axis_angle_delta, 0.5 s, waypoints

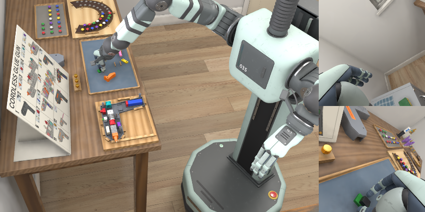R 438 -521 24, 0 1 -100, -9 -100 -1, 11, tips 13 22 105, 12 57 106, 5 36 63, -8 34 55. L 419 309 305, 0 0 -100, -100 0 0, 81, tips 13 10 103, 18 -89 104, 3 -89 105, -11 -90 102. Base. Camera 1007 569 1096, -44 -53 -73, -80 60 4

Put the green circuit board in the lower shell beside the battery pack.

right position: -0.1 0.0 -0.2; rotation: -0.75 -0.53 0.40 0.1; gripper: 0.1; thumb: 0.0 0.7 0.0; index: 0.1 -0.6 0.0; middle: 0.0 0.0 0.0; ring: 0.1 0.0 0.0
left position: 0.0 0.0 0.0
base: 0.0 0.0 0.0
